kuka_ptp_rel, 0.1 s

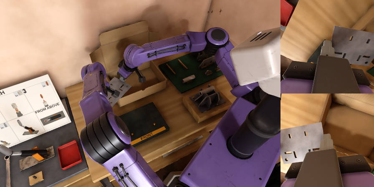R joints 110 29 75 87 -68 -81 76, 624 -84 159, 41 8 -91, 13 -99 -3, 0. L joints 135 2 30 75 -9 -70 59, 600 82 157, 14 -2 -99, 11 -99 3, 0. Torso joints 709. Base. Camera 104 313 860, 44 -43 -79, -74 -67 -4

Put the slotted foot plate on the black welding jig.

R: PTP_REL {A1 0.55, A2 0.22, A3 -0.56, A4 1.23, A5 -0.17, A6 -0.33, A7 1.86}
L: PTP_REL {A1 0.36, A2 0.22, A3 0.07, A4 0.91, A5 -0.35, A6 0.70, A7 -0.30}
